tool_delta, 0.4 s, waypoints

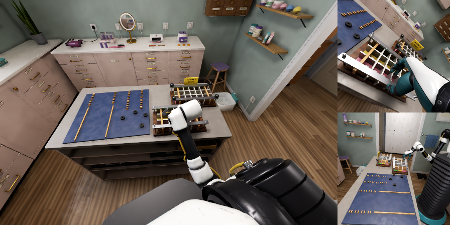R 70 546 435, 2 100 2, -8 -2 100, 36, tips 15 21 124, 24 72 126, 6 72 125, -10 40 65, -22 40 57. Base. Head -26 48. Camera 674, 0 75 67, 100 0 0

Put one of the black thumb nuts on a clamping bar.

R499501495500500500501t499499500i500500500m500500500r500500501l500500502 B500500500
